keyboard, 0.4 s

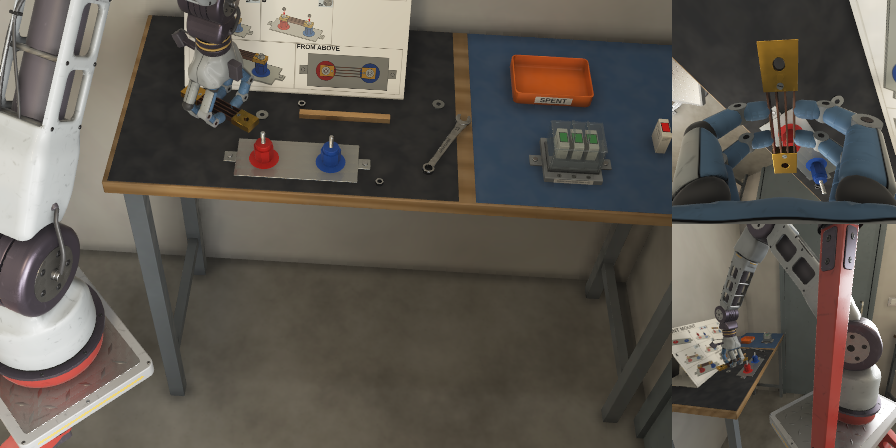R -170 1162 1167, 0 100 0, 59 0 81, 21, tips 18 -20 130, 18 17 130, -18 18 130, -18 -19 130. Base. Camera 2095, 2 78 62, 100 -3 0

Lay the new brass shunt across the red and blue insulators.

> d82 r5 s25 q19 x15
